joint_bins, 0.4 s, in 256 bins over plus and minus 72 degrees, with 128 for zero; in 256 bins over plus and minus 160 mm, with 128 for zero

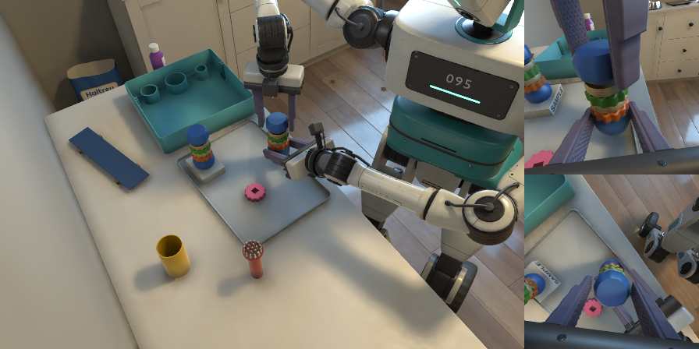R joints 33 107 -21 139 -71 87 20, 261 -359 149, 0 0 -100, -35 94 0, 66. L joints 69 -13 -98 77 -77 25 -37, 260 -362 55, -27 -84 -47, -95 31 0, 57. Torso joints 288. Base. Camera 915 126 946, -49 -41 -77, -57 82 -7

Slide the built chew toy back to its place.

136 123 123 128 126 133 47 131 128 128 128 128 128 128 128 93 128 128 128 128
